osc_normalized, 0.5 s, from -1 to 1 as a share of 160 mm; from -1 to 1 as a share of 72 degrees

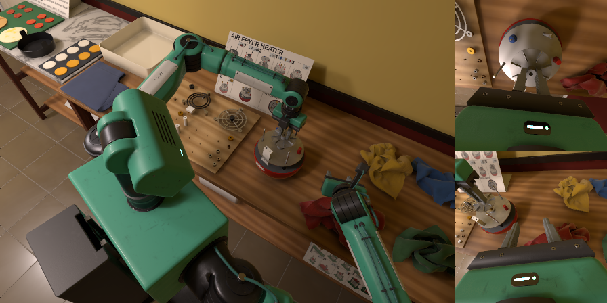R 567 -216 1101, 69 42 -59, 52 -85 0, 52. L 619 41 1039, 0 -1 -100, 19 -98 1, 20. Base. Camera -10 -323 1887, 40 43 -81, 74 -67 1

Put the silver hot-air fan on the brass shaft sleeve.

[0.000, 0.000, 0.000, 0.000, 0.000, 0.000, 0.06, -0.007, 0.009, -0.032, 0.007, 0.001, -0.007, 1.00, 0.000, 0.000, 0.000]
